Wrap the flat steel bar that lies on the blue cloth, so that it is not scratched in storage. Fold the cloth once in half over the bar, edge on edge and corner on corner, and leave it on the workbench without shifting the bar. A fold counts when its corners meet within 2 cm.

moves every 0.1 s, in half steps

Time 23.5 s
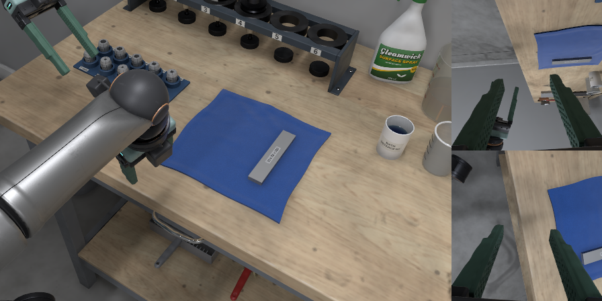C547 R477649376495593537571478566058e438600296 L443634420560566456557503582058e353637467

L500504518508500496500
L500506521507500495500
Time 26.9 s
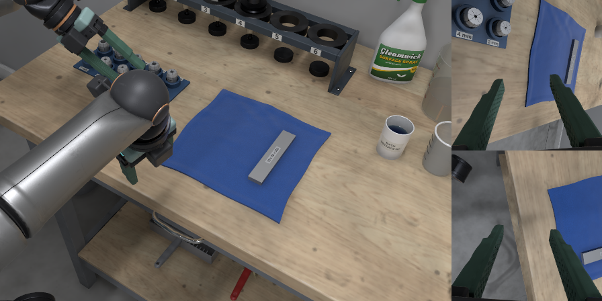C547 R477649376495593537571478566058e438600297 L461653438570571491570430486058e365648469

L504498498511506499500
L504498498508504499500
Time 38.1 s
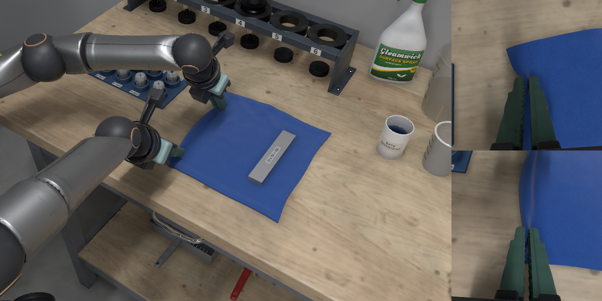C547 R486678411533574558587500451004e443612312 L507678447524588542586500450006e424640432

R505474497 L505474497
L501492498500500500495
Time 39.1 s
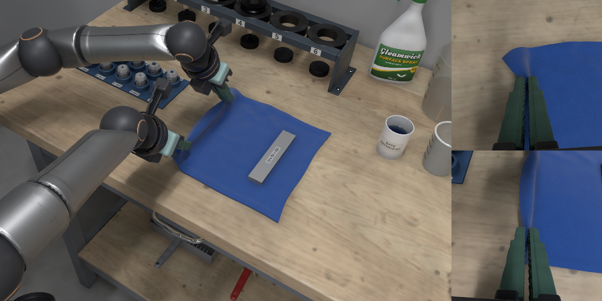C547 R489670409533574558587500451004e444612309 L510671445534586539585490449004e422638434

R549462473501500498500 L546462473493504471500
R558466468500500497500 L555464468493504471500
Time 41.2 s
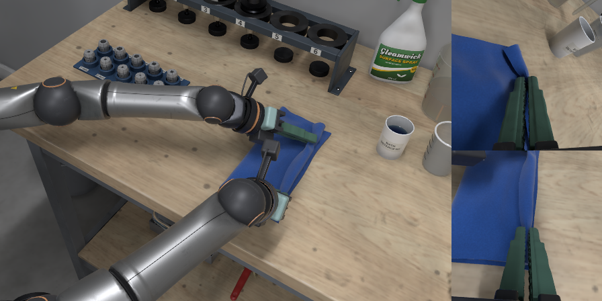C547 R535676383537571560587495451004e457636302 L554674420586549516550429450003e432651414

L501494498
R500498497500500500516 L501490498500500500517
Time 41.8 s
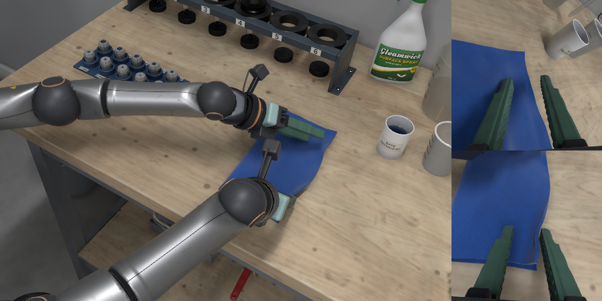C547 R535675383537571560587495451034e457636302 L554671419586549516550429450034e432649412

hold
L500498500
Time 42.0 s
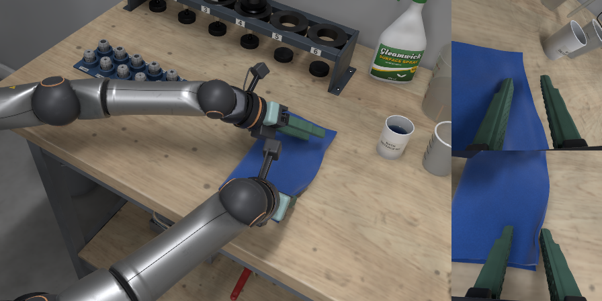C547 R535675383537571560587495451034e457636302 L554670419586549516550429450034e432649412

hold
hold
R505490497504500498500 L500490500
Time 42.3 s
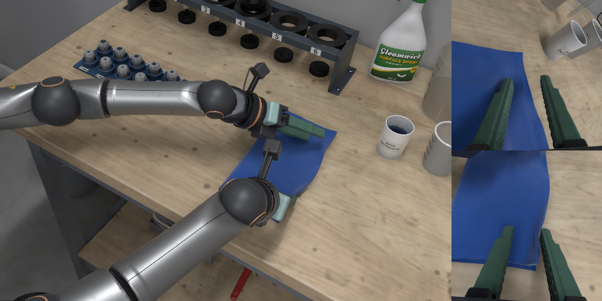C547 R535675383537571560587495451034e457636302 L554670419586549516550429450034e432649412

R509478492508500496506 L498480499503502500506
R513462487512500495500 L495462496504504501500
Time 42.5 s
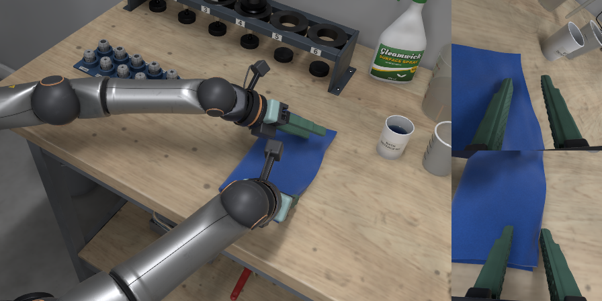C547 R536673382538569561587495451034e457635300 L554668419586549516550430449035e432648412

R513450485514500496517 L491450498504504501514
R510442482515500497500 L487446497503504500500e495470522
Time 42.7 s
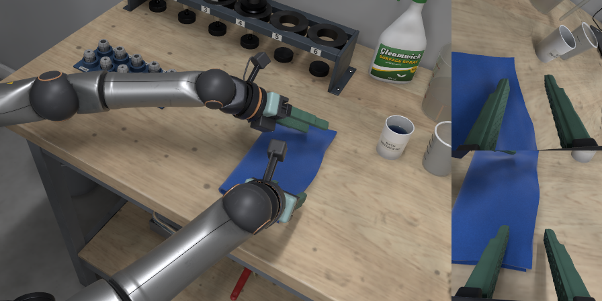C547 R537667380539565565587497451048e458634297 L553662419586549515549431447049e432646413

R508442481514500496518 L481448495503504500518
R503448484514500496500 L478456495503504503500
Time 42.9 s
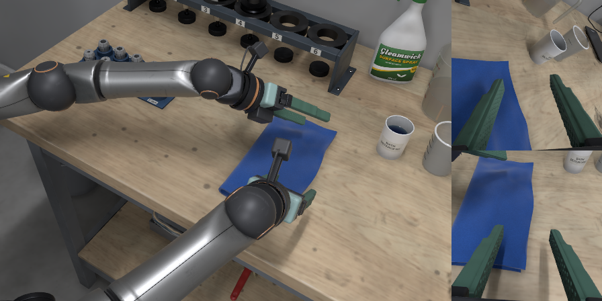C547 R538661378540561569587498451063e458632294 L551657418586549514548431445062e431642417

R499454486514500496517 L478462495503504503518
R499468489511500496500 L484474494
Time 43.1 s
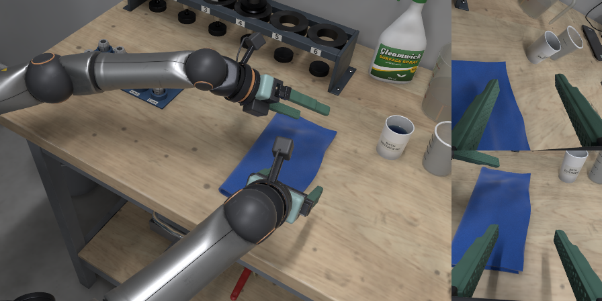C547 R538656377541556572587499450075e458631290 L549652417586550514548433444075e429641419

R499480494507498498500 L490486497502502501500
L496494499
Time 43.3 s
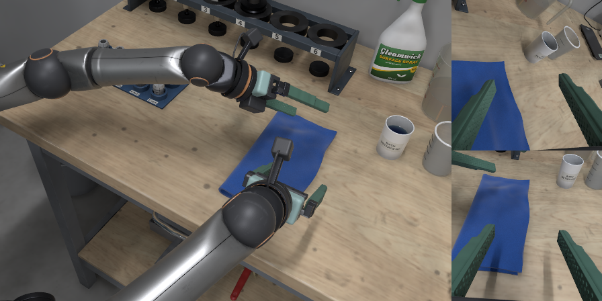C547 R538653376542554573587500451080e458630288 L548651417586550513548433443080e429640421

R500498500503500500500
hold
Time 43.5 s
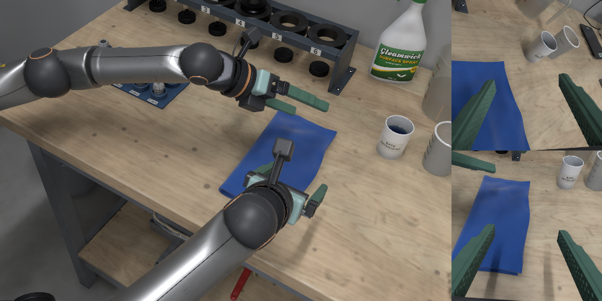C547 R538653376541553574587500451080e458631287 L547651417586550513548433443080e429640421

hold
R479486488e493472471 L476484498
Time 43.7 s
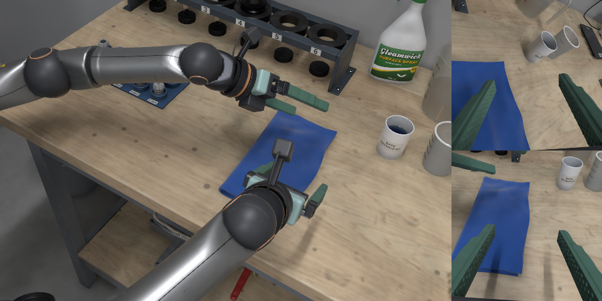C547 R538653376542553574587500451080e458631287 L548651417586550513548433443080e429640421

R457470474e486454442 L451466496
R437452460 L429448495
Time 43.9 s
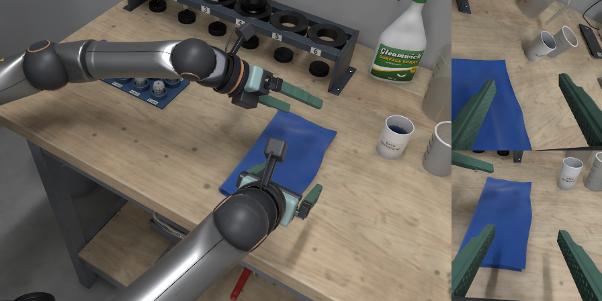C547 R536651374542553574587500451080e457625281 L544649416585550513548433443080e426639427

R431450458 L421448491500500500500
R438454461499500502500 L428454492
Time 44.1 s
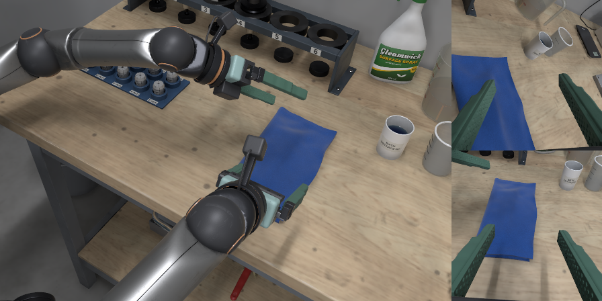C547 R528646370542552574587500451080e453619272 L536643415586550513548433443080e422637434

R452466473 L444462495
R475484487 L471480497
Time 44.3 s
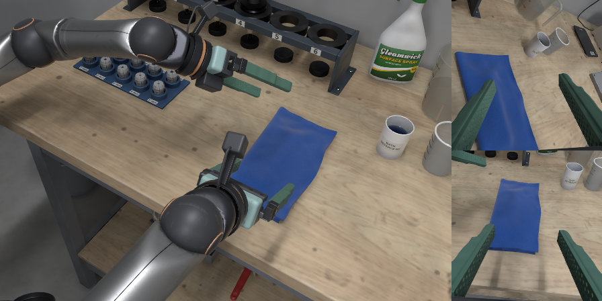C547 R521640365542553574587500450080e450616267 L527638414586550513548433443080e419635438

R493496496 L493494499500500500500
hold
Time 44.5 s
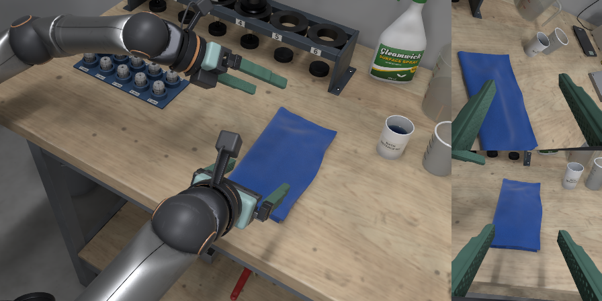C547 R520640365542553574587500451080e450615266 L526637414586550513547433443080e418635438

hold
hold
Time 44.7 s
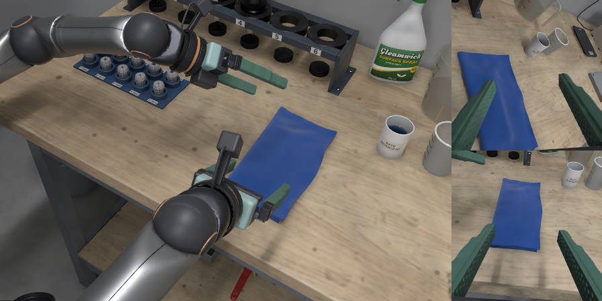C547 R520640365542553574587500451080e450615266 L526637414586550513548433443080e418635438

hold
hold
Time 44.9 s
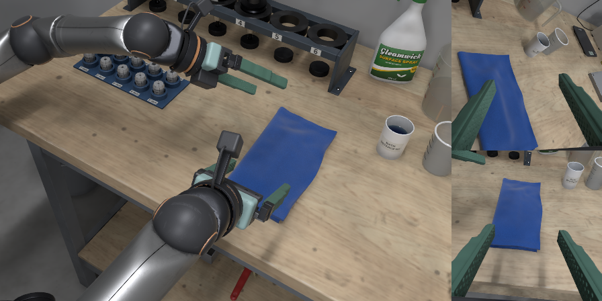C547 R520640365542553574587500451080e450615266 L526637414586550513548433443080e418635438

hold
hold
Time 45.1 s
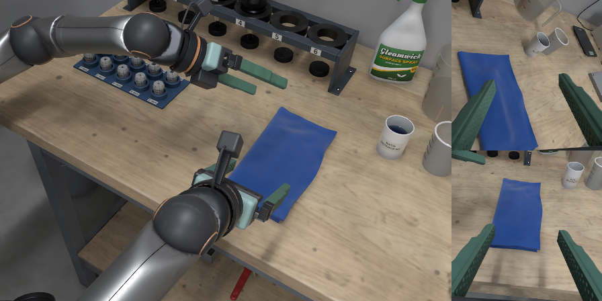C547 R520640365542553574587500451080e450615266 L526637414586550513548433443080e418635438

hold
hold
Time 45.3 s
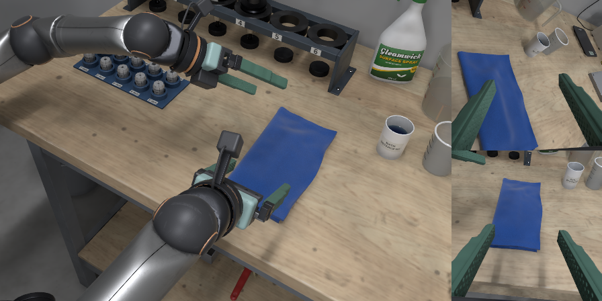C547 R520640365542553574587500451080e450615266 L526637414586550513548433443080e418635438

done
